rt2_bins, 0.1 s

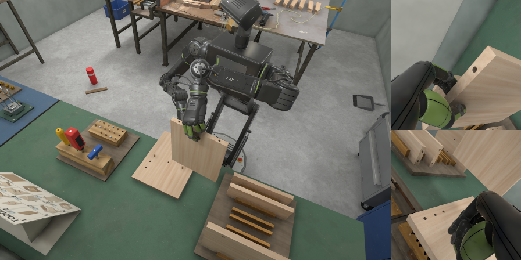R 379 -37 873, 19 29 -94, 70 63 34, 0, tips 21 44 80, 18 47 124, 6 43 75, -10 40 66, -22 39 60. L 547 96 1170, 0 38 -92, -99 -10 -4, 11, tips 15 -34 124, 24 -60 124, 5 -60 125, -10 -43 56, -22 -42 51. Base. Camera 974 325 1778, -56 -31 -77, -54 84 6

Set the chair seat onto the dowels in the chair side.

0 128 128 128 128 128 128 255 128 128 128 128 128 128 128 128 128 128 128 128 128 128 128 128 127 128 128 128 128 255 128 128 128 128 128 128 128 128 128 128 128 128 128 128 128 128 108 132
